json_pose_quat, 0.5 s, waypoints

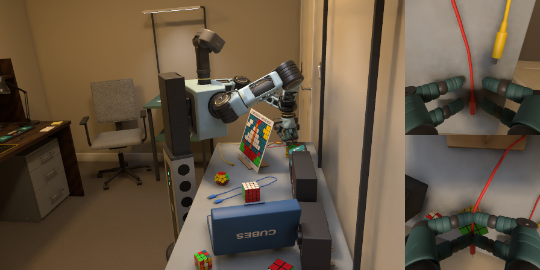R 439 -87 87, 0 0 -100, 2 100 0, 0, tips 19 -5 109, 19 7 109, -19 7 109, -19 -7 109. L 547 56 -1, 4 -2 -100, 43 90 0, 23, tips 19 20 109, 19 -20 109, -19 -19 109, -19 19 109. Base. Camera -398 -1493 701, 26 91 -32, 95 -30 -8
{"right": {"position": [0.439, -0.087, 0.087], "rotation": [0.001, -0.011, -1.000, 0.000], "gripper": 0.000, "thumb": [0.019, -0.005, 0.109], "index": [0.019, 0.007, 0.109], "middle": [-0.019, 0.007, 0.109], "ring": [-0.019, -0.007, 0.109]}, "left": {"position": [0.547, 0.056, -0.001], "rotation": [0.020, 0.218, 0.976, -0.005], "gripper": 0.023, "thumb": [0.019, 0.020, 0.109], "index": [0.019, -0.020, 0.109], "middle": [-0.019, -0.019, 0.109], "ring": [-0.019, 0.019, 0.109]}, "base": [0.000, 0.000, 0.000]}

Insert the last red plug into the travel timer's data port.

{"right": {"rotation": [0.000, -0.012, -1.000, 0.000], "thumb": [0.019, 0.002, 0.103], "index": [0.019, -0.004, 0.100], "middle": [-0.019, -0.004, 0.100], "ring": [-0.019, 0.003, 0.100]}, "left": {"position": [0.546, 0.056, -0.009], "rotation": [0.021, 0.215, 0.976, -0.006], "gripper": 0.017, "thumb": [0.019, 0.015, 0.110], "index": [0.019, -0.015, 0.110], "middle": [-0.019, -0.014, 0.109], "ring": [-0.019, 0.014, 0.109]}}
